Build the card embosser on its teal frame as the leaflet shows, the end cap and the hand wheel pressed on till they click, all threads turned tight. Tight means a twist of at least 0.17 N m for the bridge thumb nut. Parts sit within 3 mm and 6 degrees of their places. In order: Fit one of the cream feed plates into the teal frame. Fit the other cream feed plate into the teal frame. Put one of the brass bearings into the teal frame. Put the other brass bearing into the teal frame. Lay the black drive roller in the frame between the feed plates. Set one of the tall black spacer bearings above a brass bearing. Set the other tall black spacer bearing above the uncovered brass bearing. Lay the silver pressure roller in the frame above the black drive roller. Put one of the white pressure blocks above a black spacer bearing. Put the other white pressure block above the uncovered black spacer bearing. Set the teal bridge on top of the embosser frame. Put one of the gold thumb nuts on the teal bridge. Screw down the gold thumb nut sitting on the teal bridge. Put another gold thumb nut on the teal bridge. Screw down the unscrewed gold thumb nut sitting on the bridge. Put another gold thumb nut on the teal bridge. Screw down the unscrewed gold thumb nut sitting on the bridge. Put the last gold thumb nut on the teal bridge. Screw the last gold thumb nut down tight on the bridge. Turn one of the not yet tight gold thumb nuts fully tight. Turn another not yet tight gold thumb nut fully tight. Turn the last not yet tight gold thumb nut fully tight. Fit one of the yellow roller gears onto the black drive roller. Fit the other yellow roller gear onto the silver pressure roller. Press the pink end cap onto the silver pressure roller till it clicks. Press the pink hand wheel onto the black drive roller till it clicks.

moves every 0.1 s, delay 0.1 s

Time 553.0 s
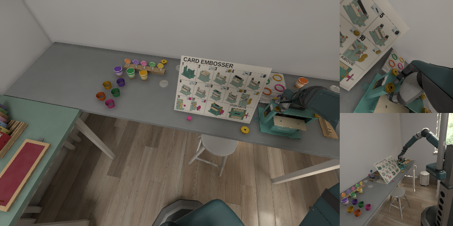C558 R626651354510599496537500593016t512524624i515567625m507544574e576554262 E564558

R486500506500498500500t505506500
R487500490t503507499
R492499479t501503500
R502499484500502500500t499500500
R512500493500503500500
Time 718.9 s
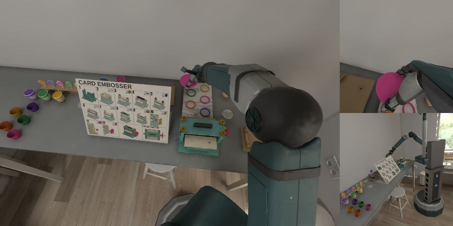C558 R526648392464592513537502593080t514500626i521598626m504594626e545553283 E548558

R529496477500505500500
R529496477500506501500
R528496477500506501500
R527497476500505500500
R527496475500505500500
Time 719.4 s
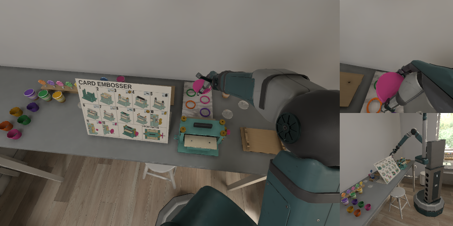C558 R541646380464592517547502588080t515500626i520598626m503593626e550545274 E548558

R527496474499506501500
R525496473499506501500
R525496473500506501500
R524496472500506501500
R523496471500506500500
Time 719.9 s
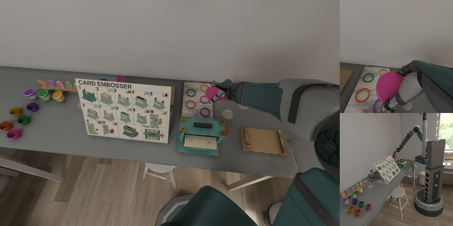C558 R555644366465591521556502583080t515500626i520598626m503593626e554538263 E548558

R522496471500506500500m502491500
R522496471500506500500
R521496470500506501500
R519496470500506501500
R515497474500505501500
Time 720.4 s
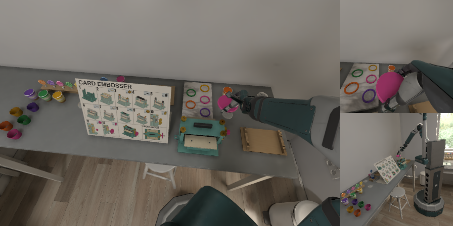C558 R567641349467591526566502575080t515501626i521598626m504594626e556532249 E548558

R512498481500504500500
R507499490
hold
hold
hold
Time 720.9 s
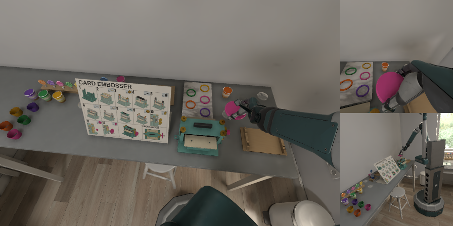C558 R571641342468590528569502572080t515501626i521598626m504594626e556530245 E548558

B500500496
B500500486
B500500471
R501500500 B500500456
B500500443
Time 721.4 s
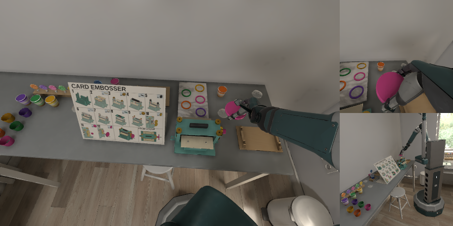C558 R571641343468591528569502572080t515501626i521598626m504594626e556530245 E548558

R501499499 B500500434
R501499499 B500500428
B500500426
B500500426
B500500431
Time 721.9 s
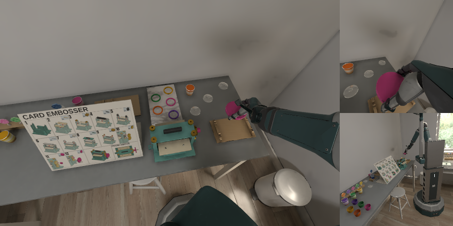C558 R571641342468591528569502572080t515501626i521598626m504594626e555530245 E548558

B500500438
B500500448
B500500460
R500500500 B500500476
R499500500 B498500490
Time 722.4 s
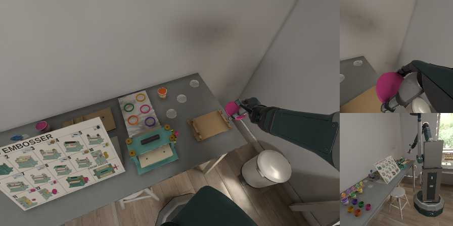C558 R571641342468590528569502572080t515501626i521598626m504594626e556530245 E548558

B491500499
B478500501
B463500501
R498498498 B451500500
B443500499
